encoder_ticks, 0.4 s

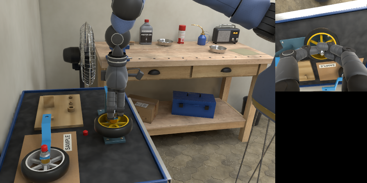R joints 115 31 -116 109 -71 15 89, 731 -134 89, 0 0 -100, 24 97 0, 2, tips 0 -16 159, 15 -3 155, -15 21 162. Torso joints 733. Camera 910 666 531, -27 -87 -40, -96 28 5
3351,2399,726,3287,1237,2221,3065,2,0,-16,159,15,-3,155,-15,21,162,733

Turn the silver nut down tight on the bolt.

3341,2397,738,3282,1229,2219,3317,0,0,3,147,15,-6,153,-15,-2,150,733
